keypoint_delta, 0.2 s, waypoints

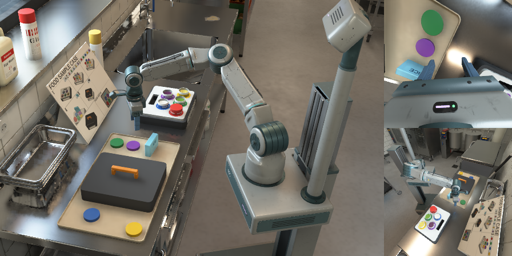R -195 1138 1606, 0 100 0, -31 0 95, 67. Base. Camera 1217, 2 58 81, 100 -4 0

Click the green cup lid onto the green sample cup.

R460512467499501501499500501 B500500500
